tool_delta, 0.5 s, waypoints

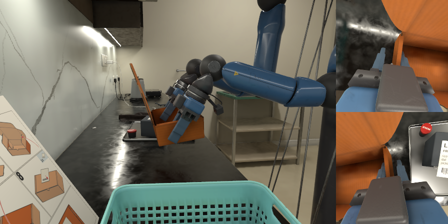R -19 181 880, -57 82 -8, -13 1 99, 28. L 12 189 644, -51 86 -2, -11 -4 99, 38. Base. Camera 1167, 0 18 98, 100 1 0

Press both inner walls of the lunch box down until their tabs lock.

R481493539500500500499 L485487536500500500490 B500500500
